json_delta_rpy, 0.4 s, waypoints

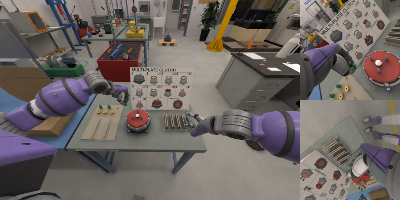R 410 -91 1021, 75 57 -33, -36 -6 -93, 14, tips 14 23 124, 24 50 125, 7 52 125, -10 43 56. L 444 261 1021, 0 1 -100, -98 21 0, 12, tips 16 -32 124, 24 -59 125, 6 -58 126, -10 -43 56. Base. Head 14 45. Camera 82 19 1437, 69 17 -70, 24 -97 0

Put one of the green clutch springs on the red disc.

{"right": {"position": {"x": -0.1, "y": -0.1, "z": 0.0}, "thumb": {"thumb_x": -0.1, "thumb_y": 0.1, "thumb_z": 0.0}, "index": {"index_x": -0.1, "index_y": -0.4, "index_z": 1.2}, "middle": {"middle_x": -0.1, "middle_y": 0.2, "middle_z": -0.1}, "ring": {"ring_x": 0.0, "ring_y": -0.4, "ring_z": 0.0}}, "left": {"position": {"x": -38.2, "y": -108.8, "z": -1.8}, "rotation": {"roll": -0.1, "pitch": 0.2, "yaw": -0.1}, "grip": 0.00, "thumb": {"thumb_x": 0.7, "thumb_y": -10.5, "thumb_z": -2.8}, "index": {"index_x": -0.2, "index_y": 4.5, "index_z": -1.5}, "middle": {"middle_x": -0.1, "middle_y": 5.6, "middle_z": -2.2}, "ring": {"ring_x": 0.0, "ring_y": 0.6, "ring_z": 0.4}}}
